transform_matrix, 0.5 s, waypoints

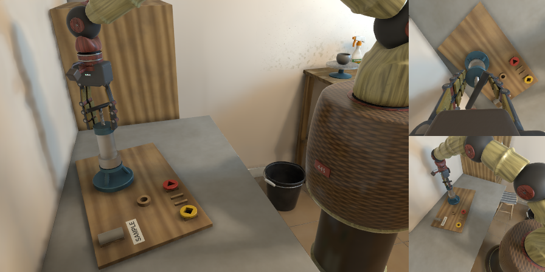R 761 -319 1076, 0 0 -100, -83 55 0, 58. Base. Camera 751 545 1441, -30 -84 -46, -94 35 -2
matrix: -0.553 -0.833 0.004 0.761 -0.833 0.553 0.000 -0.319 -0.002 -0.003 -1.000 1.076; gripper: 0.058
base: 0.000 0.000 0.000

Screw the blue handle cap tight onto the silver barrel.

matrix: -1.000 0.026 0.008 0.761 0.026 1.000 0.001 -0.319 -0.008 0.002 -1.000 1.075; gripper: 0.048
base: 0.001 -0.001 0.000
